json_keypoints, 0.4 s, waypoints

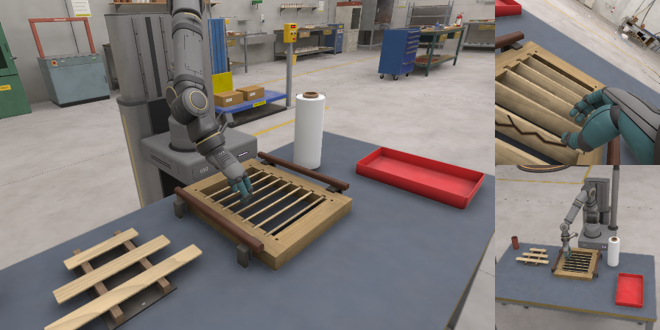R 411 -111 63, -9 26 -96, 98 -14 -13, 26, tips 12 20 104, 20 58 105, 6 58 105. Base. Camera 859 -496 420, -66 61 -44, 69 72 -3
{"arm": {"points": [422.1, -142.3, 178.3, 388.8, -107.6, 66.0, 433.8, -113.9, 60.1], "thumb": [12.1, 19.8, 104.4], "index": [20.2, 58.3, 105.4], "middle": [5.5, 58.2, 105.4]}, "base": [0.0, 0.0, 0.000]}

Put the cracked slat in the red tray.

{"arm": {"points": [421.6, -140.7, 177.6, 389.3, -104.2, 65.6, 434.1, -112.4, 59.4], "thumb": [12.3, 19.9, 104.4], "index": [20.1, 58.4, 105.4], "middle": [5.5, 58.3, 105.3]}, "base": [0.1, 0.0, 0.000]}
